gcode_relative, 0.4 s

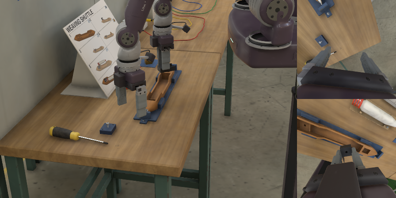R 375 -156 105, -1 -1 -100, 37 -93 1, 34. L 463 247 132, -1 0 -100, -62 78 1, 94. Base. Camera 329 1565 793, 6 -90 -43, -100 -5 -3

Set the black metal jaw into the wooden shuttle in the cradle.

T1 G91 G1 X24.1 Y100.6 Z-1.6 A0.2 B0.0 C36.1 S0.1
T2 G91 G1 X0.0 Y0.3 Z-0.1
